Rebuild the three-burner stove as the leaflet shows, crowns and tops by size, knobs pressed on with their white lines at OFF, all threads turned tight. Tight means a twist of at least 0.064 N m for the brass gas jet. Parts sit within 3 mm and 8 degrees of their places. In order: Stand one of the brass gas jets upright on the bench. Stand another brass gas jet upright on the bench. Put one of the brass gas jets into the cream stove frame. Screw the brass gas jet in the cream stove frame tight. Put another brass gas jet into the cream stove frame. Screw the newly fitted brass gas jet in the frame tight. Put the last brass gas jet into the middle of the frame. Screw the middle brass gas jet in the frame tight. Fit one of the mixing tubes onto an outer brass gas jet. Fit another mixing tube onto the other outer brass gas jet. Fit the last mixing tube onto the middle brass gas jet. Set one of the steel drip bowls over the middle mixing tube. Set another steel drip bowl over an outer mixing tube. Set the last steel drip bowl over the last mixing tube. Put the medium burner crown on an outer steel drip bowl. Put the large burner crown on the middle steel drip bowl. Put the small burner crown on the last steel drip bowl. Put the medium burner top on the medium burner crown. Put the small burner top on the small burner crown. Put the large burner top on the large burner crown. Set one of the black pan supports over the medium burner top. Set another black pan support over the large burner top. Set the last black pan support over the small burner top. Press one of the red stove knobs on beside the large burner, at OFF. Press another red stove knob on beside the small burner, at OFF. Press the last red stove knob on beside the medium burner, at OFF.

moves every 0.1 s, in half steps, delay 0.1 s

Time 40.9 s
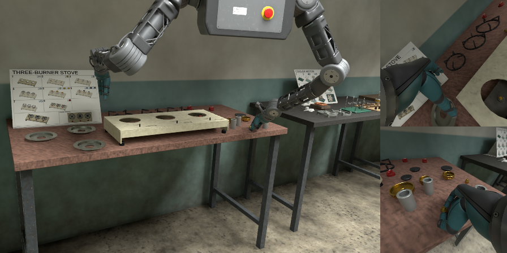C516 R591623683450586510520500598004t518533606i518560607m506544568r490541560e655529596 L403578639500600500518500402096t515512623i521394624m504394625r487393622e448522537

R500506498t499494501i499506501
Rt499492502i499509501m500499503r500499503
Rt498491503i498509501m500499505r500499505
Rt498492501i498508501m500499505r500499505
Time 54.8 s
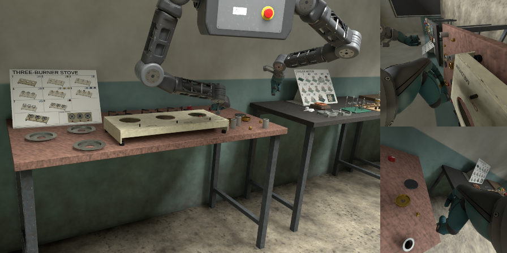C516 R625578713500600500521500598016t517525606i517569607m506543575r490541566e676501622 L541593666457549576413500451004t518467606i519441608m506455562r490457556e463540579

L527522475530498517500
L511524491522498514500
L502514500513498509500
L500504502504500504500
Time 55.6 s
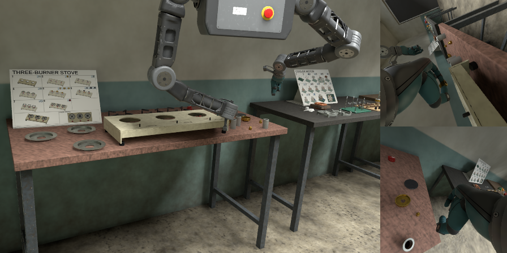C516 R625578714499600500521500598016t517525606i517569607m506543575r490541566e676501622 L547596661451525583414500449004t518467606i519441608m506455562r490457556e474543578

L500528496
L500532496
L502526498t500497499i500504499
L502514500t500499499i500501499
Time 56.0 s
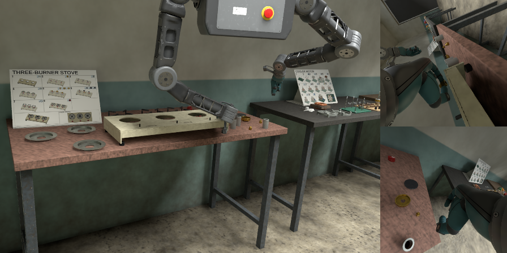C516 R625578713500600500521500598016t517525606i517569607m506543574r490541566e676501622 L547601660451525583414499449004t518467606i519441608m506455562r490457556e476543579

Lt500501500i500499500
L498504500t501504501i500497500
Lt501506502i500496500
Lt500508499i499491499m500501505r500502504
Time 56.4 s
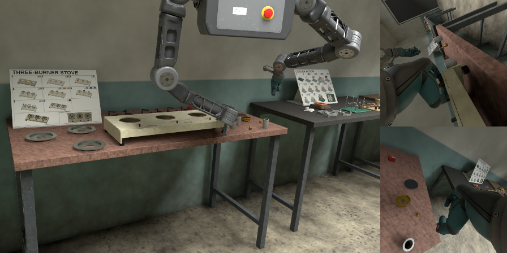C516 R625578714500600500520500598016t517525606i517569607m506543575r490541566e676501622 L547602660451525583414500449006t518468606i518440608m506455562r490457556e477543579

L498502500t500509500i499490500m500502507r500501505
Lt500508500i499492500m500501508r500501505
L500500500t500505500i499498500m500501507r500501506
L505488491t501500500i500502500m500500505r500501506
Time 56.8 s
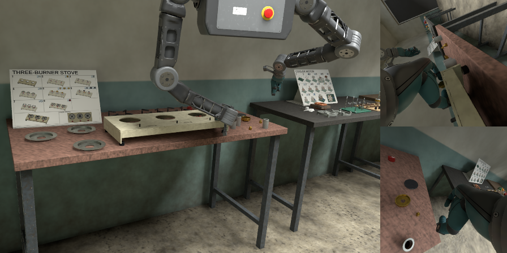C516 R625578714499600500521500598016t517525606i517569607m506543575r490541566e676501622 L547603660451525583414499449020t517477606i517430608m506456569r490458560e477543579

L510474483t500496499i500504499m500500501r500501502
L513464476m500500498r500500498
L512466478t500496499m500500497
L507476487500500500500t500501500i500500501m500500502r500500502
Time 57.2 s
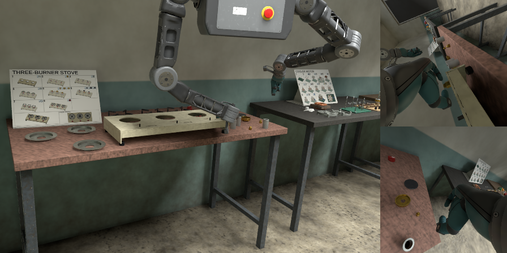C516 R625578713499600500520500598016t517525606i517569607m506543574r490541566e676501622 L549599657451526583414499449017t517476606i517432607m506456572r490460564e476543577

L503490494t500499500i500502500m500500501r500500502
Lt500500501i500499501m500500503r500500503
hold
hold
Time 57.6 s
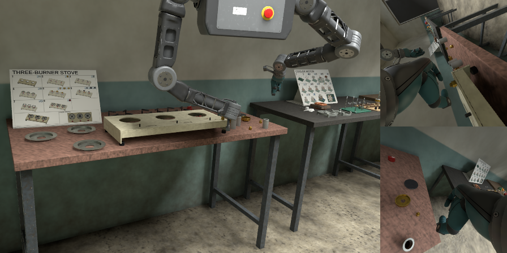C516 R625578714500600500521500598016t517525606i517569607m506543575r490541566e676501622 L550596655451526583414499450015t517475606i517433607m506457573r490460565e475543575

L502486498
L503472494
L505466491
L503470492
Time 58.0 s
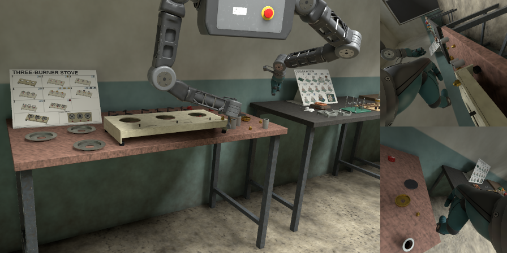C516 R625578713499600500520500598016t517525606i517569607m506543575r490541566e676501622 L550591654451526583414499450015t517475606i517432608m506457574r490460566e474543574

L504480496502500500500
hold
hold
hold
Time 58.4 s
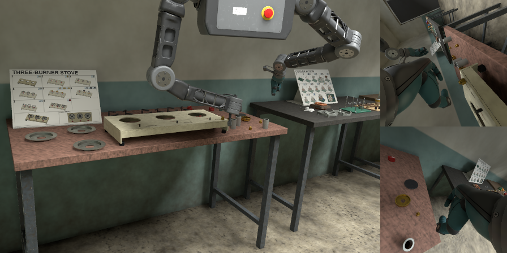C516 R625578714500600500521500598016t517525606i517569607m506543575r490541566e676501622 L551589654451525583414500449016t517475606i517432608m506457574r490460566e474543573

hold
Lt501502504i499496505m500500504
Lt501509513i500484515m499496521
Lt500524518i502472517m498475543
Lt498532513i504470510m499452545
Lt498527505i506480502m501442530
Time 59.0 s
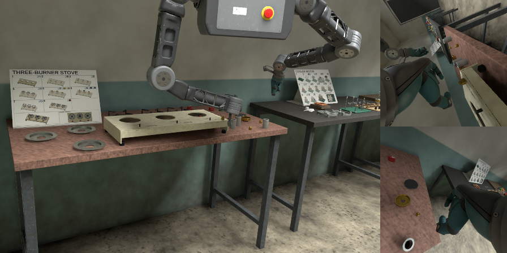C516 R625578714500600500521500598016t517525606i517569607m506543574r490541566e676501622 L551589654451525584414500450035t518484619i517415623m505453596r490460566e474543573

Li505491499m502459510
Lt499506498
Li502499500m501493499
L498500500498502498500t499492501i501505501m500504499
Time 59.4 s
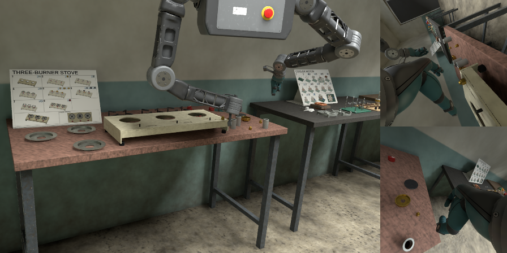C516 R625578714500600500521500598016t517525606i517569607m506543575r490541566e676501622 L551589654451525584414500450096t516510624i523395625m506396626r490460566e474543573

L498498502489506495500t499484501i500512501m500511499e481496506
L496496504479510492500t500484501i500511500
L497494506471514489500t500488500i500507499m500512500
L497496506468516488500t500488500i500508499m500513500
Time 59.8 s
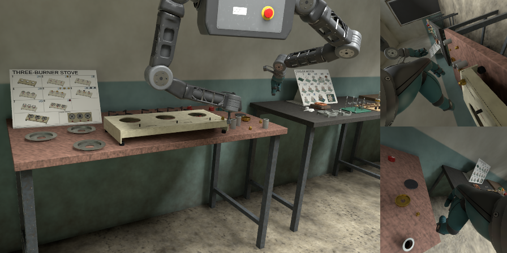C516 R625578714499600500520500598016t517525606i517569607m506543575r490541566e676501622 L551589654455532583412499453077t515498625i523407626m506404625r490460566e471542574

L497494506466516488500t500486500i500511500m500512500
L497494506466516488500t500486500i500512500m500512500
L499492506466516488500t500489500i500512500m500512500
L497496506466516486500t500492500i500512500m500512500
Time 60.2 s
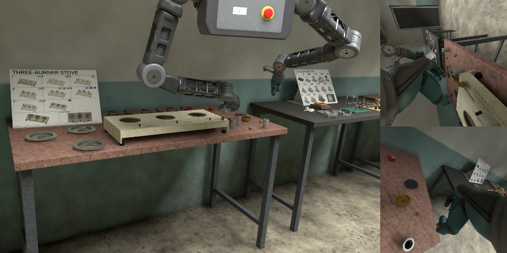C516 R625578714499600500520500598016t517525606i517569607m506543575r490541566e676501622 L551589655467554577407497463050t515483625i524418625m506418625r490460566e463540575

L497496508466516486500t500499500i500511500m500510500
L497496508466516488500t500498500i500505500m500505500
L499496508467516490500i500501500m500501500
L499496508465516492500t500493498i500502499m500501499r500500499
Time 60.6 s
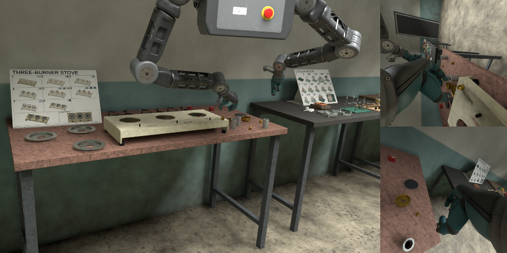C516 R625578714499600500520500598016t517525606i517569607m506543575r490541566e676501622 L551588656481573566403498474031t515477625i524430626m506431625r490460566e455537583

L499496508463516494500t500499500i500502500m500501500r500501500
L499496508463518496500t500495499i500504499m500503499r500500499
L499498508463516496500t500501500i500499500m500500501r500500501
L497498508462516498500t501495499i500502500m500502500r500499499
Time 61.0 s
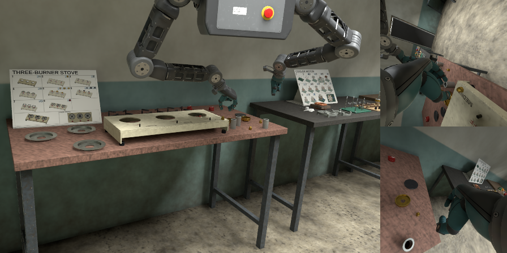C516 R625578714500600500521500598016t517525606i517569607m506543574r490541566e676501622 L551588657491587548401498485026t515473624i524432625m506432625r490460566e450532597

L499500508462516498500t500502501i500499501m500499501r500500501
L499498510462518498500
L499500508464516498500
L499498510464516498500
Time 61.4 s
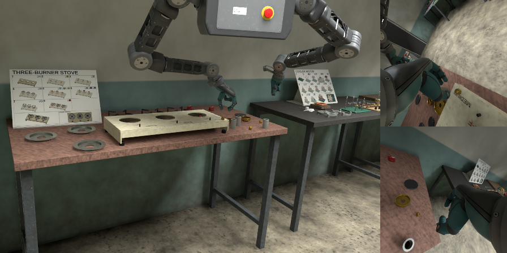C516 R625578714500600500521500598016t517525606i517569607m506543575r490541566e676501622 L551588658497597526400497497025t515473624i524432626m506433625r490460566e448525611

L501500508466514498500
L501498508472512499500e517482540
L500498504482508498500
hold
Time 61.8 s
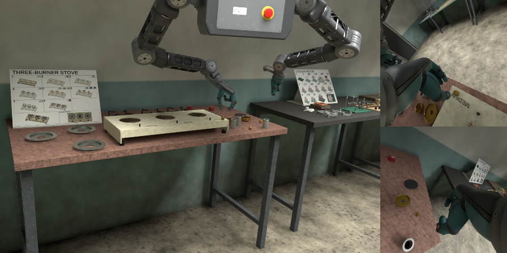C516 R625578714500600500521500598016t517525606i517569607m506543575r490541566e676501622 L551588659499600504400499508027t515474625i524432626m506432625r490460566e451520620

hold
hold
L495520495500506502500
L491538491500514502500
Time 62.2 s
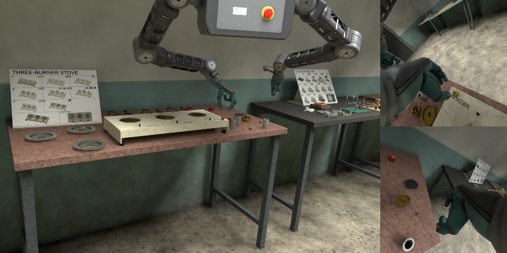C516 R625578714500600500521500598016t517525606i517569607m506543574r490541566e676501622 L551588659500600500400500509027t515474625i524432626m506432625r490460566e451520622

L489548489500514500500
L493544495500510500500
L496540496
L500534498
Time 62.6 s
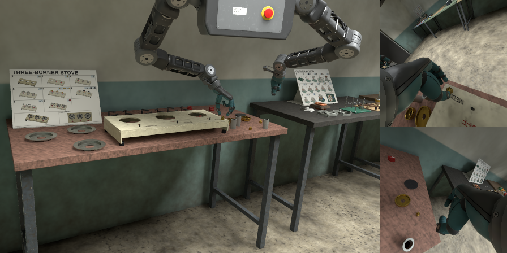C516 R625578714500600500521500598016t517525606i517569607m506543575r490541566e676501622 L549596658500600500402499517027t515474625i524432626m506432625r490460566e453521621

L500520500
L500508500
hold
Lt500494500i500506500m500505500
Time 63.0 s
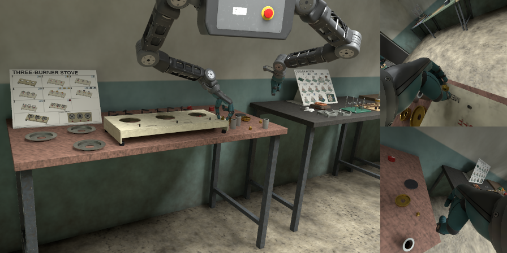C516 R625578714500600500521500598016t517525606i517569607m506543575r490541566e676501622 L549600657499600500402499518027t515474625i524432626m506432625r490460566e455523620

hold
Lt500494500i500507500m500505500
Lt500494500i500507500m500506500
Lt500494500i500501500m500505500
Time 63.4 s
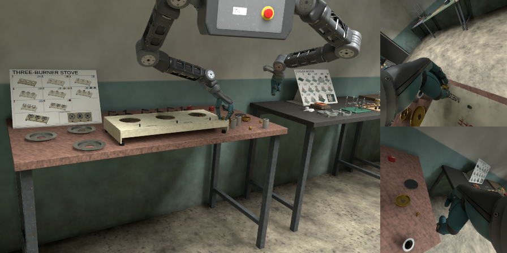C516 R625578714500600500521500598016t517525606i517569607m506543575r490541566e676501622 L549600657499600500402499518017t515469625i524438626m506437625r490460566e455523620

Lt500494499i500500499m500506499
Lt500497499i499504499m500501499
Lt500492497i499508498m500504498r500500499
Lt501486495i499510498m500506497r500500497
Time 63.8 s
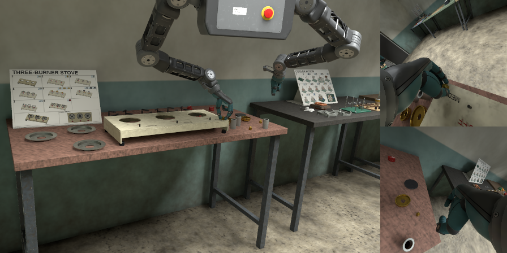C516 R625578714499600500521500598016t517525606i517569607m506543575r490541566e676501622 L549600657499600500402499518011t515466625i524440626m506441625r490460566e455523620

Lt501484495i499509497m500507497
L500496500r500500497
L500476500r500500497
L500448500i498508497m499507497
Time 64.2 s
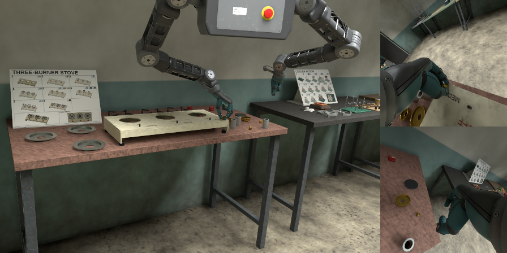C516 R625578713499600500521500598016t517525606i517569607m506543575r490541566e676501622 L549600657499600500402499518007t515464624i524443625m507442625r490460563e455523620

L498424502t502485495r500500497
L498414502r500500497
L500420500i498508497
L500434500t502485494r500499497
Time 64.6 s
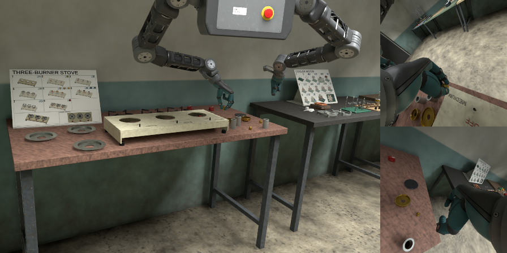C516 R625578714499600500520500598016t517525606i517569607m506543575r490541566e676501622 L549585657499600501402499518006t515463624i524443625m506442625r490460559e450519622

L500462498i498509497
hold
Lm500508497r500499499
hold
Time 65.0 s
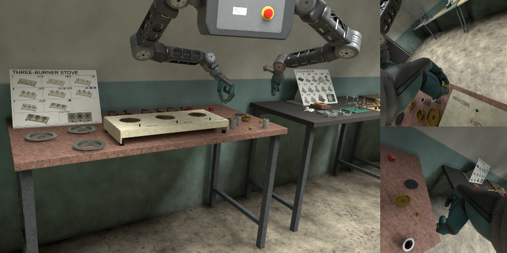C516 R625578714499600500521500598016t517525606i517569607m506543575r490541566e676501622 L549578657499600500402499518006t516463624i525443625m506442625r490459557e448517623

hold
Lt501486495r500499499 B500500504
B500500514
L500500500 B500500530
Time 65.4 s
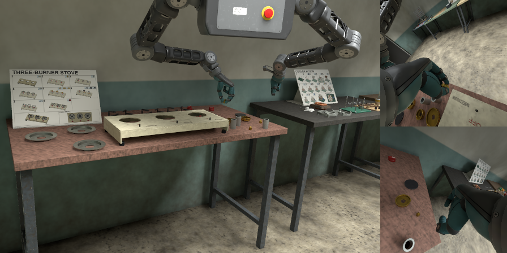C516 R625578714500600500520500598016t517525606i517569607m506543575r490541566e676501623 L549578657499600500401499517006t516463624i525443625m506442625r490457556e448517623

B500500547
B501500561
B501500570
B501500575
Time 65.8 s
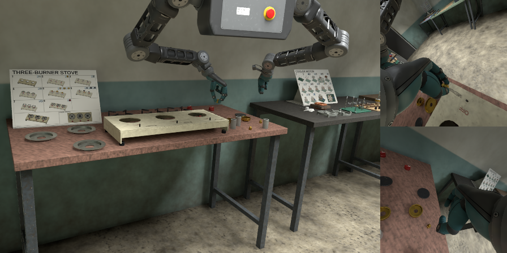C516 R605578723500600500506500600016t517525606i517569607m506543575r490541566e670501637 L538578656499600500400499504006t516463624i525443625m506442625r490457555e444517611

L500500500 B500500576
B500500574
B500500567
B500500556
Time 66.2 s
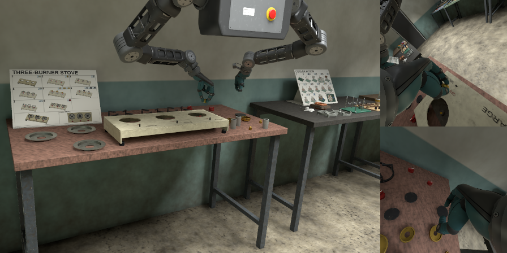C516 R574578732500600500486500599016t517525606i517569607m506543575r490541566e655501661 L522578653499600500401499483006t516463624i525443625m506442625r490457555e439517589

B500500541
Lt500486495i497510496m500507496 B500500525
hold
hold
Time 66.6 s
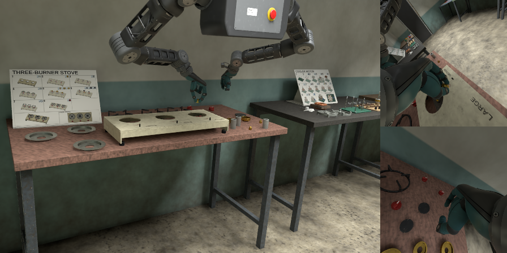C516 R558578733500600500475500597016t517525606i517569607m506543575r490541566e644501674 L514578649499600500404499473006t516463624i524443625m506442625r490457555e439517575

hold
hold
hold
L490502497500488500500
L477504495500474500500
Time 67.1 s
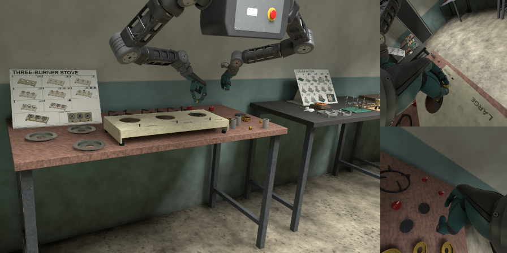C516 R558578733500600500476500597016t517525606i517569607m506543575r490541566e644501674 L514578649499600500404499473006t515463624i524443625m506442625r490457555e438517574

L467506492500464500500
L465506492500462500500
L467508492500462500500
L465508492500460500500
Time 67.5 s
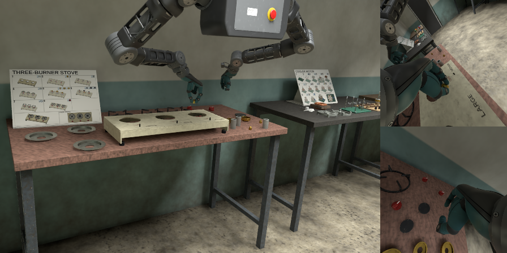C516 R558578733500600500475500597016t517525606i517569607m506543575r490541566e644501674 L509579648499600500412499453006t515463624i524443625m506442625r490457555e436517567

L465508492502460500500
L463506492502460500500
L465508492500460500500
L465508492500460500500
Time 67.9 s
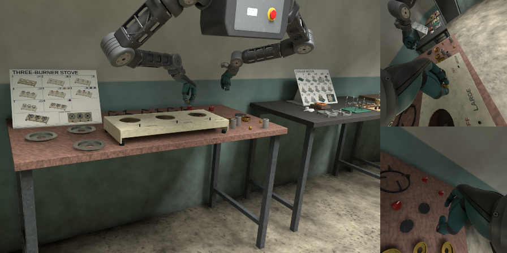C516 R558578733500600500475500597016t517525606i517569607m506543574r490541566e644501674 L501581646499600500428500431006t515463624i524443625m506442625r490457555e435518557

L465508492500460500500
L465508492500462500500
L463508492500460500500
L465508492500460500500
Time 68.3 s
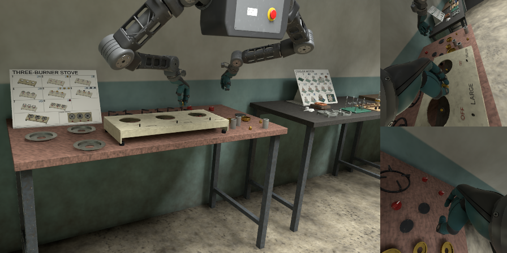C516 R558578733500600500475500597016t517525606i517569607m506543575r490541566e644501674 L494582645500600500449500414006t515463624i524443625m506442625r490457555e436520548

L465508492500460502500
L465506492500460502500
L465506492502460500500
L465508492502460500500
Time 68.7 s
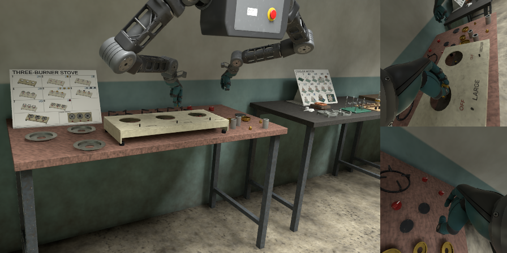C516 R558578733500600500475500597016t517525606i517569607m506543575r490541566e644501674 L487584643500600500475500403006t515463624i524443625m506442625r490457555e439522541

L465508492500462500500
L465508494500462500500
L463508492500460502500e518510482
L465508492500460502500
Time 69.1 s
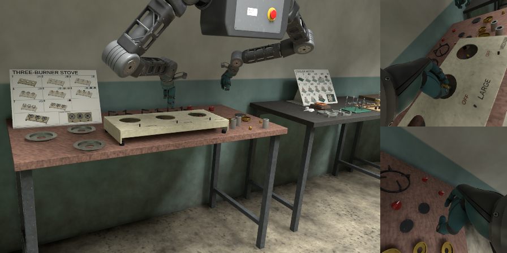C516 R558578733500600500476500597016t517525606i517569607m506543575r490541566e644501674 L480585641500600500502500400006t515463624i524443625m506442625r490457555e443524535

L465506492500460500500
L465508492500460500500t501487496i497511496
L465508492500460500500
L465508492500460502500
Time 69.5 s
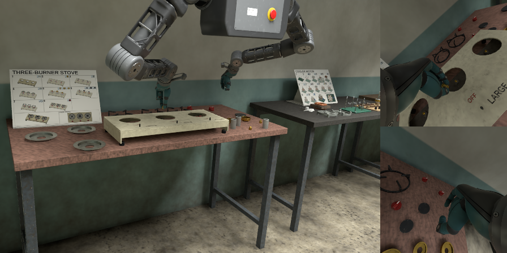C516 R558578733500600500476500597016t517525606i517569607m506543575r490541566e644501674 L473587640500600500529500404006t515464624i524443625m506442625r490457555e447527531

L465508492500460500500
L465508492500460500500t502485495i498510496
L463508492500462500500
L465508492500462502500
